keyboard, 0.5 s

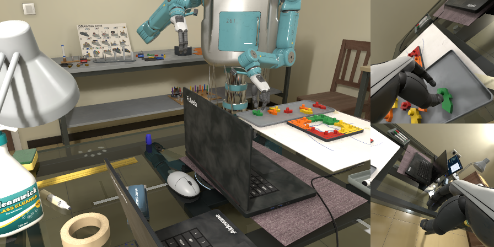R -13 179 1293, 0 100 0, 9 0 -100, 31, tips 15 24 124, 24 70 125, 6 70 125. L 324 422 1261, 0 100 0, -55 0 84, 12, tips 15 -28 125, 15 -66 125, 6 -43 74. Base. Camera 469, 0 37 93, 100 1 0

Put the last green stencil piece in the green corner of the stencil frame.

L> f13 x12 thumb 0 -9 0 index 1 10 1
